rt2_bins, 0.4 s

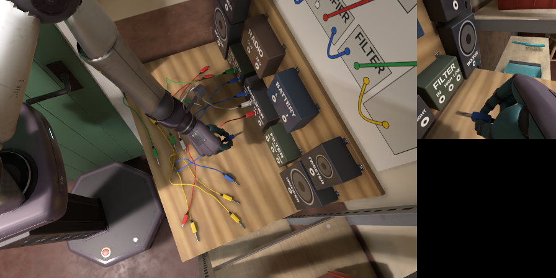R 572 -47 158, 67 3 -74, 4 -100 0, 1, tips 16 35 124, 16 59 125, 7 45 63, -10 43 56, -22 41 51. Base. Camera 404 -233 892, 15 27 -95, 92 -38 4

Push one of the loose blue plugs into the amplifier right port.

0 157 139 103 129 124 116 255 128 128 128 128 128 128 128 128 128 128 128 128 128 128 128 128 128 128
